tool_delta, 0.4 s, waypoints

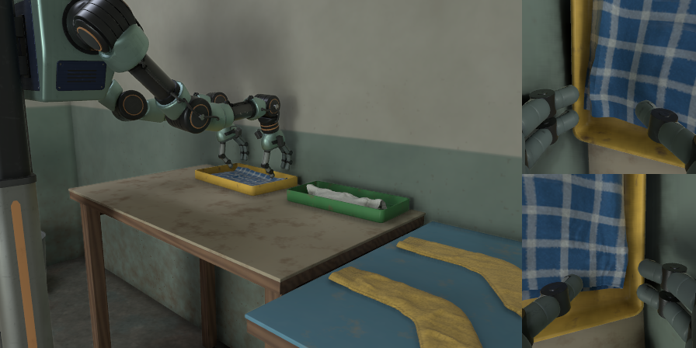R 57 325 1529, 18 94 27, 71 -32 63, 46, tips 0 -31 146, 12 33 147, -12 32 147. L -94 326 1700, 30 94 14, -71 32 -62, 48, tips 0 31 146, 12 -33 147, -12 -34 147. Base. Camera 382, 0 22 98, 100 0 0

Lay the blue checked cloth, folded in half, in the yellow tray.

R492480444513506502515t500492499i500506500m500508499 L491519443487506498512t500508499i500495500m500496500
